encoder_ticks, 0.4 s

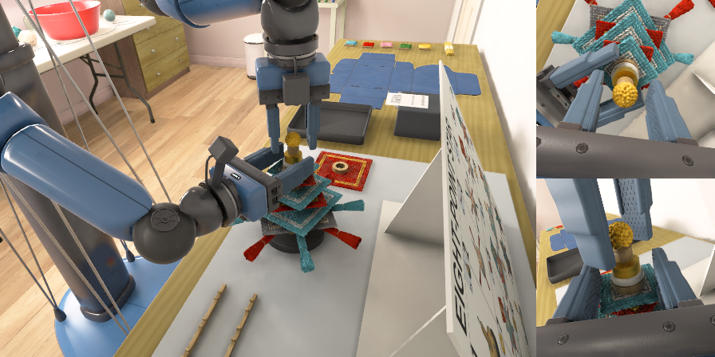R joints 6 6 62 99 -69 65, 537 -55 165, 48 88 0, 88 -48 0, 54. L joints -30 30 73 0 -103 -36, 540 -51 198, 0 0 -100, 92 40 0, 45. Torso joints 816. Base. Camera 664 -502 473, -28 75 -59, 95 31 -6
2113,2112,2750,3178,1267,2792,54,1705,2389,2882,2047,875,1633,45,816,0,0,2048

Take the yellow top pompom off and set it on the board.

2114,2112,2749,3178,1266,2792,14,1705,2389,2883,2047,874,1634,5,816,0,0,2048
